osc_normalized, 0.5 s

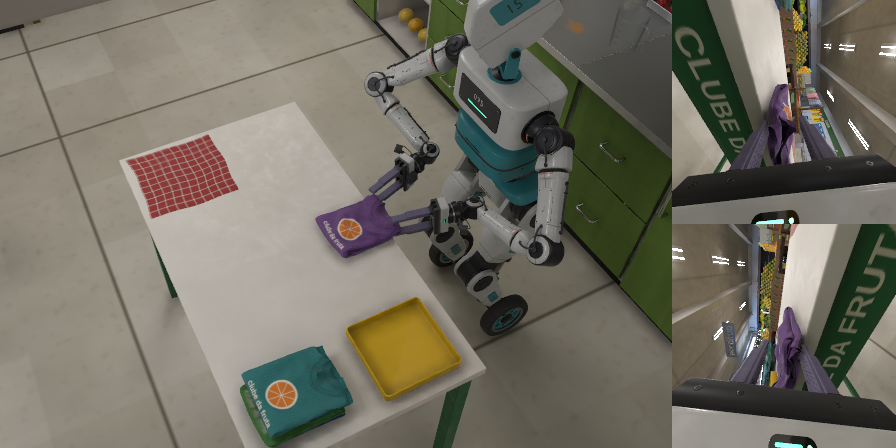R 465 -51 836, 96 26 -10, -10 0 -99, 57. L 465 91 837, 96 -26 -10, 11 0 99, 57. Base. Camera 1266 1275 2557, -28 -57 -77, -89 45 -1

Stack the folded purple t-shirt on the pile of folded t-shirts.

[0.036, -0.004, 0.005, 0.003, 0.324, 0.000, 0.11, 0.038, -0.001, 0.006, 0.009, 0.299, 0.000, 0.11, 0.000, 0.000, 0.000]
